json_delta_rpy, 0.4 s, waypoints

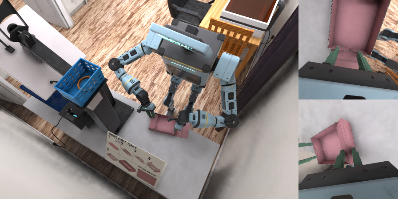R 415 -97 812, 24 49 -84, 19 -87 -45, 23. L 400 103 818, 5 -17 -98, -97 -22 -1, 55. Base. Camera 882 226 2178, -38 -27 -88, -49 87 -6

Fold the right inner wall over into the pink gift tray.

{"right": {"position": {"x": -1.7, "y": 4.5, "z": -11.0}, "rotation": {"roll": -13.8, "pitch": -5.3, "yaw": 0.0}, "grip": 0.18}, "left": {"position": {"x": -0.7, "y": -1.2, "z": -4.6}, "rotation": {"roll": -0.1, "pitch": 0.4, "yaw": -0.1}}, "base": {"forward": 0.0, "left": -0.1, "turn_left": 0.0}}
